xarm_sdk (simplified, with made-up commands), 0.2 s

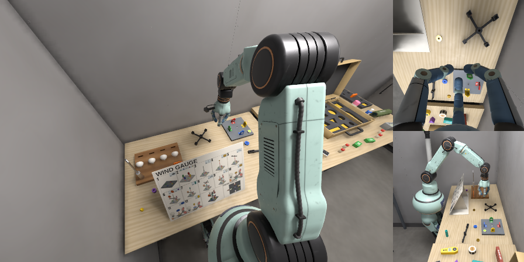R 503 -78 212, -4 2 -100, 91 -42 -4, 24, tips 0 -20 146, 17 10 146, -17 10 146. Base. Camera 43 189 771, 60 -17 -78, -27 -96 0
arm.set_servo_cartesian([502.6, -78.1, 212.5, -177.5, 0.1, 65.0])
arm.set_gripper_position(142)
arm.move_thumb(0.0, -19.7, 146.5)
arm.move_index(17.3, 10.3, 146.5)
arm.move_middle(-16.9, 10.3, 146.2)
base.move(0.0, 0.0, 0.0)

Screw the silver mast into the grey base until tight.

arm.set_servo_cartesian([487.7, -20.8, 231.4, -177.0, -0.4, 81.7])
arm.set_gripper_position(147)
arm.move_index(17.7, 11.0, 146.2)
arm.move_middle(-17.4, 10.6, 146.1)
base.move(-0.1, 0.0, 0.0)
